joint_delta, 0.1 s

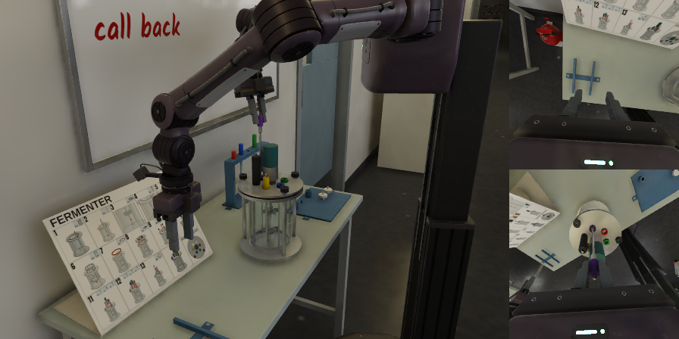R joints 107 34 -115 106 -61 25 34, 422 -77 411, -20 24 -95, -77 -64 0, 17. L joints 88 43 -124 71 -55 9 -76, 537 349 239, 0 0 -100, -29 -96 0, 44. Torso joints 941. Base. Camera 252 1108 691, 15 -93 -34, -99 -15 -2

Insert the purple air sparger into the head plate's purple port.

R466490479486529469490484
